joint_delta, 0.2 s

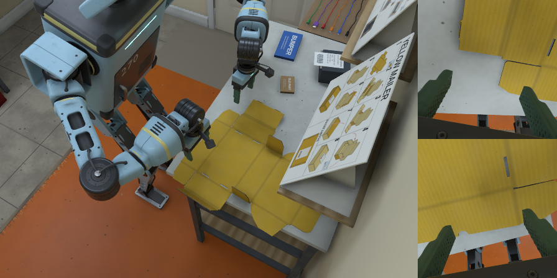R joints 93 40 -86 119 76 -86 85, 404 -137 912, 2 7 -100, -13 -99 -7, 85. L joints 95 40 -86 111 79 -85 63, 437 151 912, -1 -7 -100, -13 -99 7, 85. Torso joints 461. Base. Camera 781 -650 1951, -29 45 -84, 87 48 -4

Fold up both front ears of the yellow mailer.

R471489453488449527512500 L461496468498442524511500 T499 B500500500
